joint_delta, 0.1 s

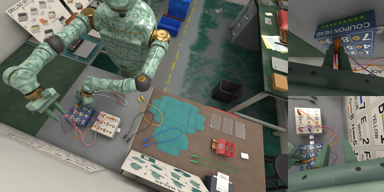R joints 104 8 -60 40 -124 100 79, 704 -46 268, 24 51 -83, 93 11 34, 31. L joints 98 6 -100 85 -141 65 -140, 587 -101 71, 50 -35 -79, 57 82 0, 11. Torso joints 257. Base. Camera 760 350 875, -44 -11 -89, -36 93 6

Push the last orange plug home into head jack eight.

R499501500502500500501500 L502501500504497502502510
